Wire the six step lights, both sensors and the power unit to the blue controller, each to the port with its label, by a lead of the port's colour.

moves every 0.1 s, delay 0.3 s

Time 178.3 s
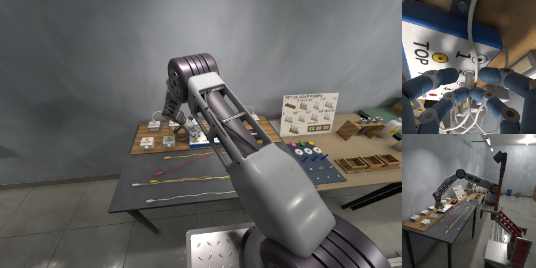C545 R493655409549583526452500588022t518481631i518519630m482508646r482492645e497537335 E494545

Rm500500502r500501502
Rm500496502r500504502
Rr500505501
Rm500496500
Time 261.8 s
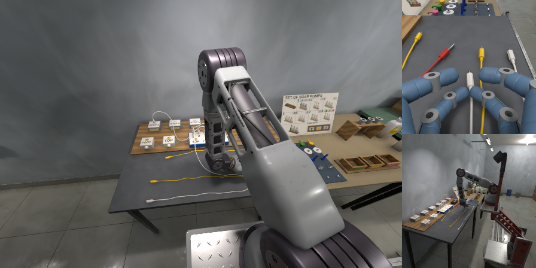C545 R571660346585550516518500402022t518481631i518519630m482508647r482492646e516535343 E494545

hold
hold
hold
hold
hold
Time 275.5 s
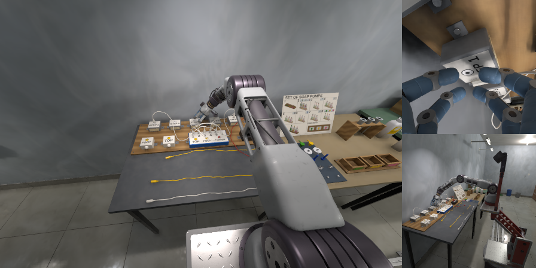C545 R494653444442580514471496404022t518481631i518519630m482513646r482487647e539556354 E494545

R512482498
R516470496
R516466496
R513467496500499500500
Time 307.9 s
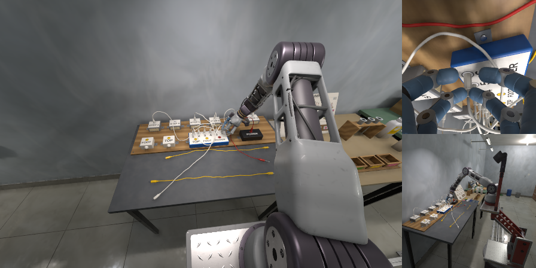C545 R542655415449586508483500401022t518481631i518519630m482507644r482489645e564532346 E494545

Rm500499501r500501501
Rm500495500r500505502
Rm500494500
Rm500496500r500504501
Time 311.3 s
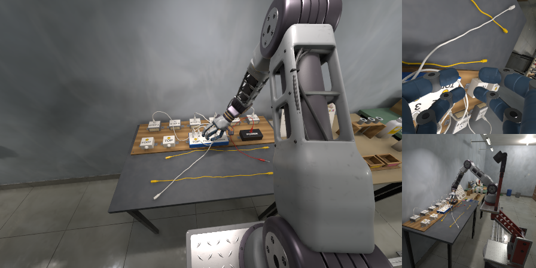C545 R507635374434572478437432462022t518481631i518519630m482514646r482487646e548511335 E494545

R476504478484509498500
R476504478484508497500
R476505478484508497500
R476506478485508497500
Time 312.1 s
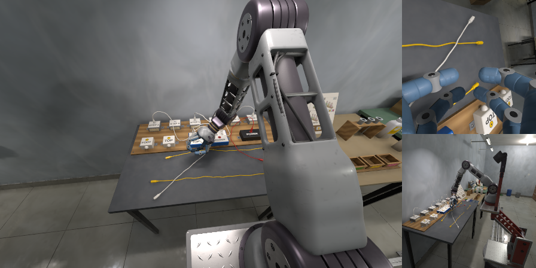C545 R487639354432564464428432514022t518481631i518519630m482514646r482487646e535514336 E494545

R476508478484507494500
R476509477484506494500
R476509477485506493500
R477510477485506493500
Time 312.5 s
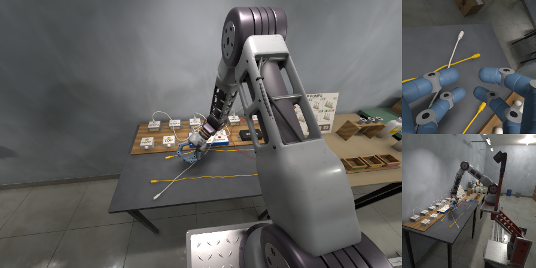C545 R476642344433560456426444537022t518481631i518519630m482514646r482487646e526518337 E494545

R478509476485506493500
R479509476485506492500
R480509475485506491500
R481510475485506491500
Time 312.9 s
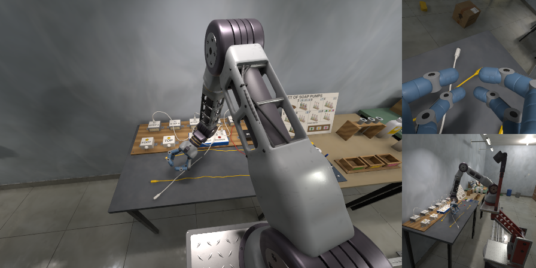C545 R466646334435555448425463555022t518481631i518519630m482514646r482487646e517522337 E494545

R483515475486505491500
R484519477487504492500
R489521484492503494500
R495520492496502497500
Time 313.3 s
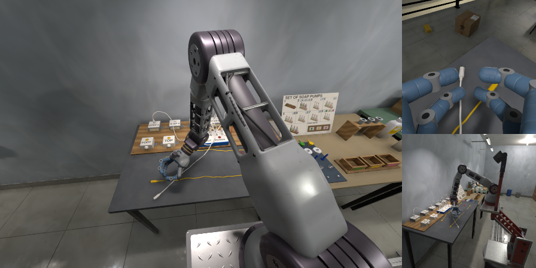C545 R457650322437552442427487567022t518481631i518519630m482514646r482487646e507528336 E494545

R499513497
hold
hold
hold
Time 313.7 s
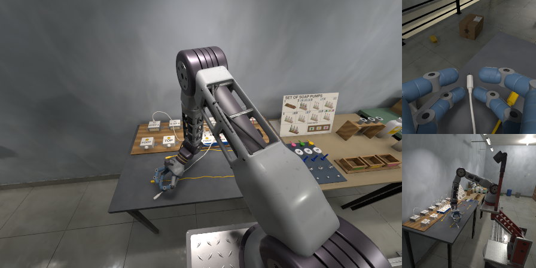C545 R453659316439550438429501571022t518481631i518519630m482514646r482487646e502535338 E494545

R497504498
R493509496500499500500
R492512496
R494513496
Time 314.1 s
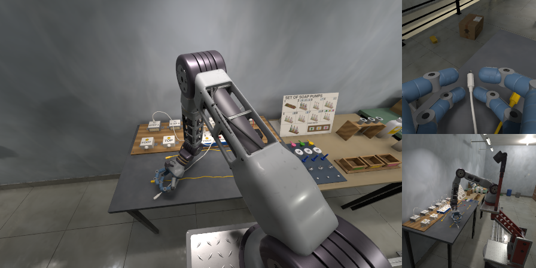C545 R453660316439550439429500571022t518481631i518519630m482514646r482487646e501536338 E494545

R496512497
R498510498
R498506499
R498502498
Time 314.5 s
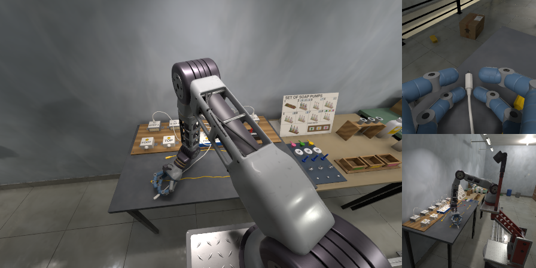C545 R450665314439550438428500570022t518481631i518519630m482514646r482487646e498541338 E494545

hold
hold
hold
Rm500494500r500505500
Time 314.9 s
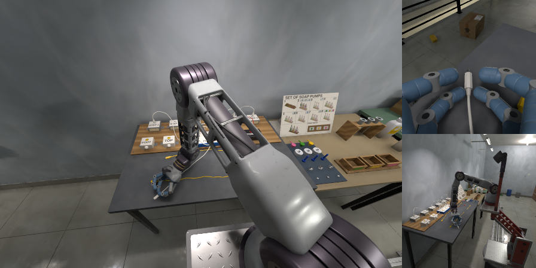C545 R450666313439550438429500570022t518481631i518519630m482514646r482487646e497542338 E494545

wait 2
Rr500503500
Rm500497500r500504500
Rm500495500r500506499
Rm500494499r500507498
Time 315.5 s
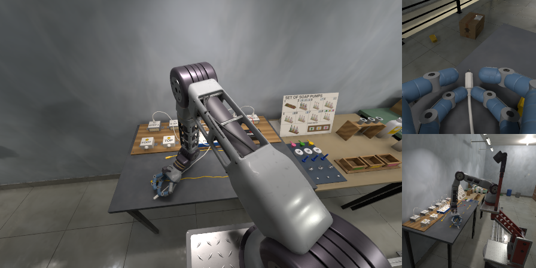C545 R450666313439550438429500570022t518481631i518519630m482509647r482490647e497542338 E494545

Rm500493498r500508497
Rm500492496r500508496
Rm500492495r500509494
hold
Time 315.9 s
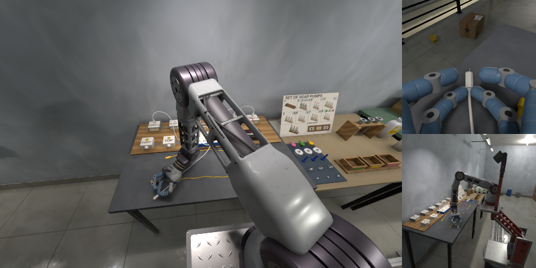C545 R450666314439550438429500570022t518481631i518519630m482509648r482491648e497542338 E494545

hold
hold
Rm500488493r500512493
Rm500486492r500515491
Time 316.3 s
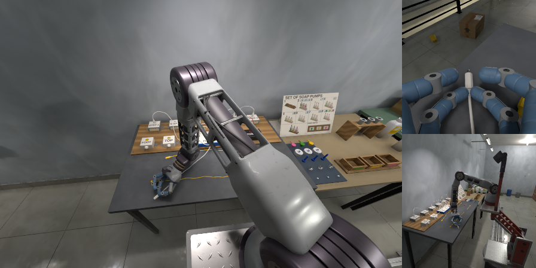C545 R450666313439550438429500570022t518481631i518519630m482509646r482492646e497542338 E494545

hold
Rr500515492
hold
hold
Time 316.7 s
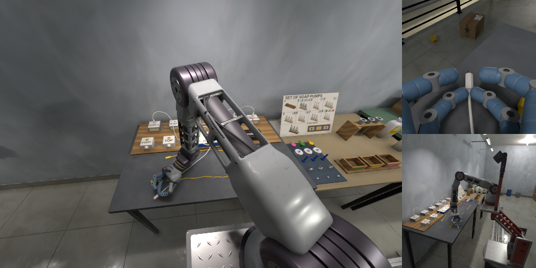C545 R450666313439550438429500570023t518481631i518519630m482509645r482492645e497542338 E494545

hold
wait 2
R504494505
R509486510
R513479515
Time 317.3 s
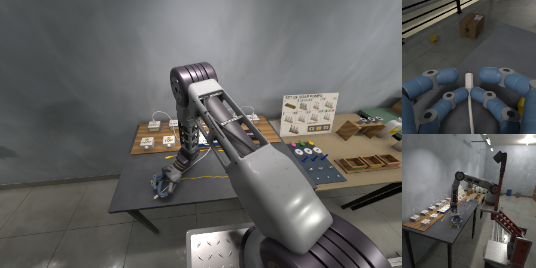C545 R450666313439550438429500570023t518481631i518519630m482509645r482492645e497542338 E494545

R515476518
R514478517
R511484512
R506492507
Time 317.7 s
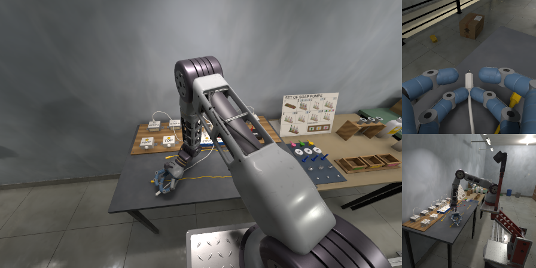C545 R454660318439550438429500570023t518481631i518519630m482509645r482492645e504535339 E494545

R502497502
hold
hold
hold
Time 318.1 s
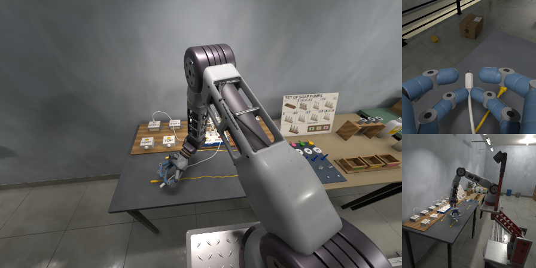C545 R458654323439550438429500570023t518481631i518519630m482509645r482492645e508532339 E494545

R495498506505500501500
R490496512510500502500
R486494518514500502500
R483492521517501503500
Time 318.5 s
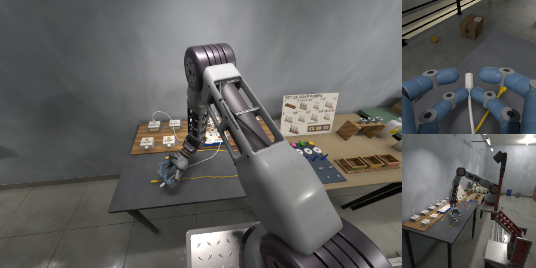C545 R458654323439550438429499570023t518481631i518519630m482509645r482492645e507531338 E494545

R482489523519501503500
R483489524519500502500
R483488525519500502500
R483486525519500502500
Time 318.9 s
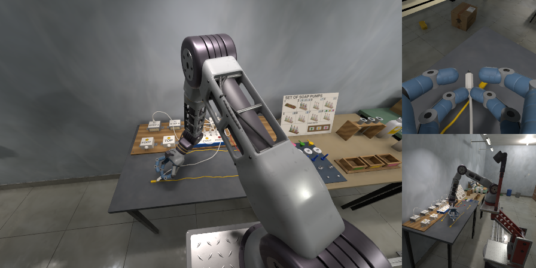C545 R451651332437560451429481568023t518481631i518519630m482509645r482492645e506523333 E494545

R484484525519500501500
R485484525518501501500
R485483526518501501500
R486481528519500500500
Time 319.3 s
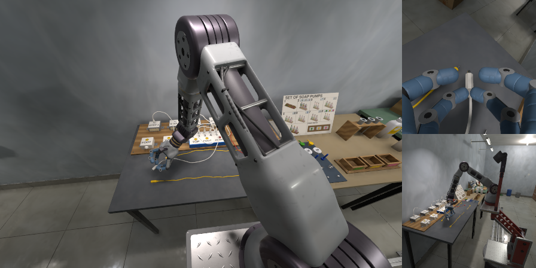C545 R443646343435570470430460559023t518481631i518519630m482509645r482492645e505515327 E494545

R486480528519500499500
R487479529519501498500
R487478529519501498500
R488477529518501498500
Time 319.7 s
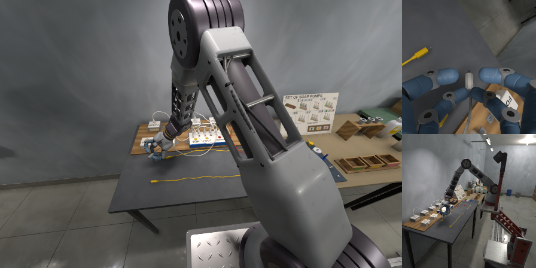C545 R437638355434575490430445546023t518481631i518519630m482509645r482492645e504509321 E494545

R489477531518502497500
R489476532518502496500
R489475532518502495500
R490476534518503495500
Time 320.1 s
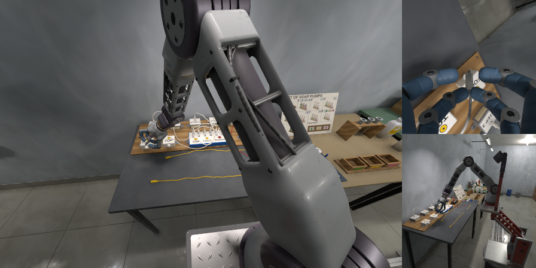C545 R432628369437576512429437531023t518481631i518519630m482509645r482492645e503503315 E494545

R490477537517503494500
R490478539516503493500
R490482539514504492500
R491487539513505492500
